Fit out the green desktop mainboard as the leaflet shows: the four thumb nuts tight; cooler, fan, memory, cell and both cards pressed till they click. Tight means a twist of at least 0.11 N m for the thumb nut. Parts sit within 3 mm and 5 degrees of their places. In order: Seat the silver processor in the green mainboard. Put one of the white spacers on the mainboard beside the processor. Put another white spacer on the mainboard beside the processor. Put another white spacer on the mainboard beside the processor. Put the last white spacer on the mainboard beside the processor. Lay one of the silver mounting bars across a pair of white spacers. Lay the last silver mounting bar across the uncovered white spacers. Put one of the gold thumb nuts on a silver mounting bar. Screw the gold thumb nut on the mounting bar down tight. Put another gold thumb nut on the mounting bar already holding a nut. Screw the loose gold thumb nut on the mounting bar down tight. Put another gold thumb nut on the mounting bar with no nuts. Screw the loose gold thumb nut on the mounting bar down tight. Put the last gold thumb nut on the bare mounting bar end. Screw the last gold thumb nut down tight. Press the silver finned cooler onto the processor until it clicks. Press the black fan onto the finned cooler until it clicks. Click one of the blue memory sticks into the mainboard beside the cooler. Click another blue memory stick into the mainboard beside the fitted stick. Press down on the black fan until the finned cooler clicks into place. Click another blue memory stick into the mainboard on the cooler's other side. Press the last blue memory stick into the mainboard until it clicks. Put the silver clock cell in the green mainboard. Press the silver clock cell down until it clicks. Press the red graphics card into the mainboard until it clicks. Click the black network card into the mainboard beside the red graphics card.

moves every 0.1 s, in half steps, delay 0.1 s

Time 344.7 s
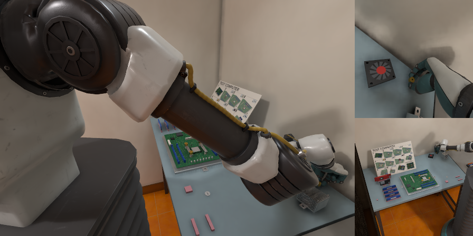C524 R625624358503600501595497531011t515533625i524560626m506559626r490540566l478539560e538553302

Rt502519494i498492497m500493496
Rt502517495r500500497l501501497
Ri498491497m500492497r500500497l501500498
Rt501516494l500500498
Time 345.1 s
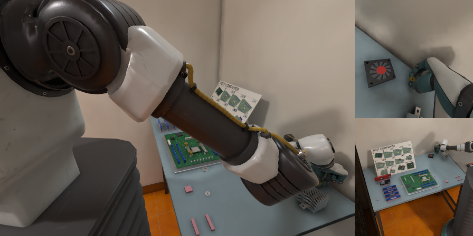C524 R625624358503600501595497531008t515536625i524560626m506559625r490540562l479540556e538553302

Rr500500497l500500498
hold
R494488501r500501497l500501498
R490474503
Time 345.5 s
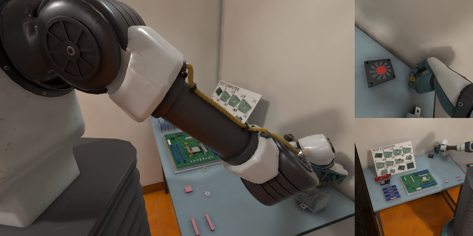C524 R625624358503600501595497531008t515536624i524560626m506559625r490540559l479540554e538553302

R472464511500496500500
R443466525500492500500r499501498l500501498
R414474539500490500500
R397478549500488500500
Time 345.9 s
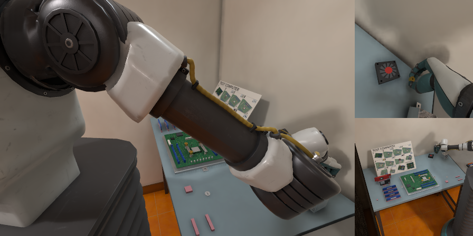C524 R618619361503600501594496534008t515537624i524560626m506559625r490541557l478541552e539551295

R389480555500486500500r500502499
R385482557501486502500
R385484557501486502500
R387484556500486500500
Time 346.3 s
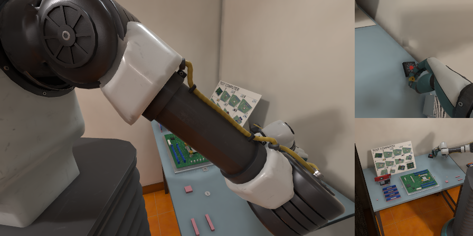C524 R597615372504600502591496542008t515537624i524560626m506559625r490543556l478542551e536553289

R387484556500486500500
R389484555498486501500
R387482556499486503500
R389484555501486502500
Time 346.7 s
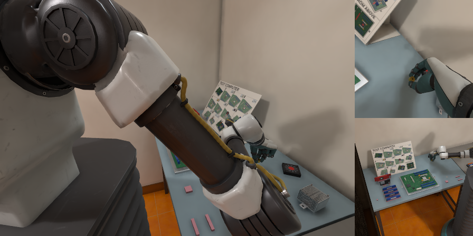C524 R575613383503600502587496550008t515537624i524560626m506559625r490543556l478542551e527563292

R387484556500486500500
R387484556500486500500
R385482557500486500500
R389482555500486500500
